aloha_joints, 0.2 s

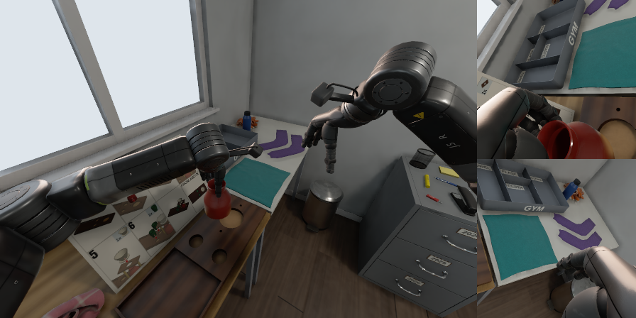R joints 97 57 -55 112 -105 101 -132, 474 -268 1114, 0 0 -100, 100 0 0, 96, tips 15 -12 123, 21 106 124, 4 106 125, -13 107 122, -28 104 102. L joints 92 14 -76 95 52 -95 74, 533 -16 985, 0 0 -100, -100 0 0, 47, tips 15 -16 124, 21 -78 125, 3 -78 125, -12 -71 122, -27 -74 109. Torso joints 243. Base. Camera 127 -15 1351, 82 -13 -55, -14 -99 1
[1.609, 0.252, -1.319, 1.658, 0.910, -1.663, 1.285, 0.49, 0.015, -0.016, 0.124, 0.021, -0.078, 0.125, 0.003, -0.078, 0.125, -0.012, -0.071, 0.122, -0.027, -0.074, 0.109, 1.696, 0.991, -0.957, 1.946, -1.836, 1.765, -2.312, 1.00, 0.015, -0.012, 0.123, 0.021, 0.106, 0.124, 0.004, 0.106, 0.125, -0.013, 0.107, 0.122, -0.028, 0.104, 0.102, 0.243, 0.000, 0.000, 0.000]

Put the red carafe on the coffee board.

[1.561, 0.146, -1.362, 1.517, 0.836, -1.586, 1.284, 0.33, 0.016, -0.038, 0.120, 0.020, -0.064, 0.123, 0.004, -0.070, 0.123, -0.012, -0.072, 0.122, -0.027, -0.074, 0.109, 1.697, 0.991, -0.957, 1.947, -1.836, 1.765, -2.311, 1.00, 0.015, -0.012, 0.123, 0.021, 0.106, 0.124, 0.004, 0.106, 0.125, -0.013, 0.107, 0.122, -0.028, 0.104, 0.102, 0.243, 0.000, 0.000, 0.000]
